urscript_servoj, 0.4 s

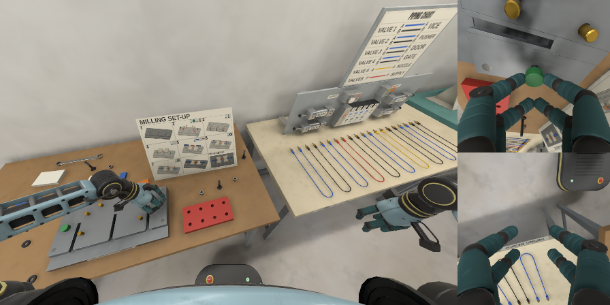R joints 109 120 -119 129 75 -86 -78, 269 -451 162, 0 0 -100, 0 100 0, 40, tips 19 -28 131, 19 28 131, -19 28 131, -19 -28 131. L joints 35 82 -67 119 -105 47 66, 379 280 70, 17 -30 -94, 86 50 0, 20, tips 19 18 131, 19 -17 131, -19 -6 127, -19 8 127. Torso joints 822. Base. Head 0 50. Camera 129 0 668, 65 0 -76, 0 -100 0
servoj([1.9068, 2.0971, -2.0828, 2.2497, 1.3059, -1.5053, -1.3683]) # right
rq_move(165) # right
set_thumb([0.019, -0.028, 0.131]) # right
set_index([0.019, 0.028, 0.131]) # right
set_middle([-0.019, 0.028, 0.131]) # right
set_ring([-0.019, -0.028, 0.131]) # right
servoj([0.6031, 1.4254, -1.1776, 2.0745, -1.8297, 0.8182, 1.1538]) # left
rq_move(210) # left
set_thumb([0.019, 0.018, 0.131]) # left
set_index([0.019, -0.017, 0.131]) # left
set_middle([-0.019, -0.006, 0.127]) # left
set_ring([-0.019, 0.008, 0.127]) # left
set_torso([0.822])
set_base([0.000, 0.000, 0.0000])
set_head([-0.0015, 0.8681])

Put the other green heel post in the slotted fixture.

rq_move(164) # right
servoj([0.5872, 1.4032, -1.1884, 2.0453, -1.8485, 0.7985, 1.1484]) # left
rq_move(245) # left
set_thumb([0.019, 0.011, 0.128]) # left
set_index([0.019, -0.004, 0.126]) # left
set_middle([-0.019, -0.005, 0.127]) # left
set_ring([-0.019, 0.006, 0.127]) # left
